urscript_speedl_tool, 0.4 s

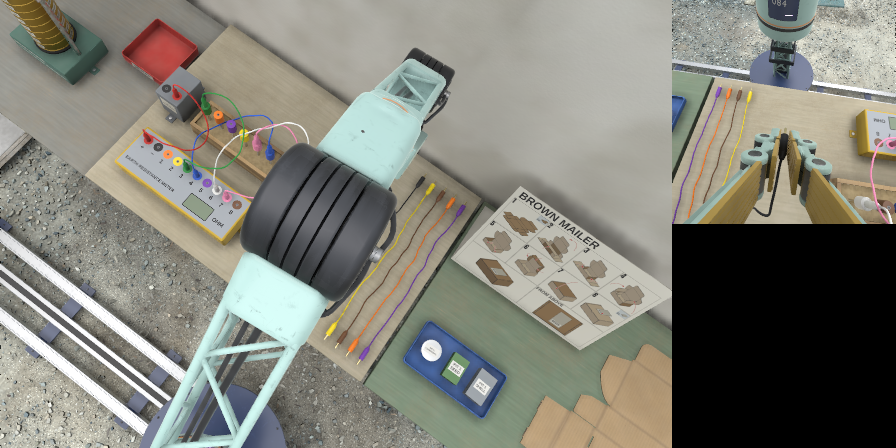R 121 1012 306, -29 85 -45, -83 2 56, 11. Camera 1282, 9 96 26, 100 -9 0

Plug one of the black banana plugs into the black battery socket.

speedl(in_tool([-0.144, 0.125, -0.166, -0.01, -0.50, 0.01]), a=5)
rq_move(254)
